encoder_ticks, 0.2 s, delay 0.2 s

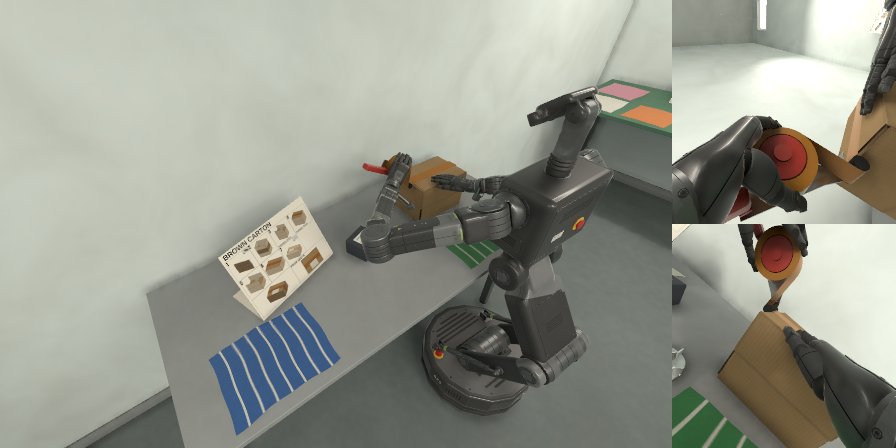R joints 41 41 -74 131 -8 -71 71, 408 -56 937, 41 15 -90, 86 26 44, 30, tips 56 104 74, 27 144 96, 4 154 102, -18 145 97, -40 123 85. L joints 66 62 -83 107 54 18 -8, 527 129 1089, 75 -50 -43, 0 65 -76, 96, tips 14 10 123, 22 -111 121, 5 -109 125, -12 -107 122, -28 -106 101. Torso joints 348. Base. Camera -389 914 1876, 67 -33 -67, -50 -86 -8
2510,2513,1205,3541,1961,1238,2852,30,56,104,74,27,144,96,4,154,102,-18,145,97,-40,123,85,2802,2751,1105,3269,2657,2251,1952,96,14,10,123,22,-111,121,5,-109,125,-12,-107,122,-28,-106,101,348,0,0,2048

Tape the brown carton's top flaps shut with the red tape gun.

2515,2512,1204,3535,1986,1238,2847,26,56,104,74,27,143,97,5,147,108,-17,140,102,-40,123,86,2789,2749,1103,3258,2654,2271,1951,89,11,-16,125,21,-87,126,6,-92,127,-12,-95,125,-28,-106,101,348,0,0,2048
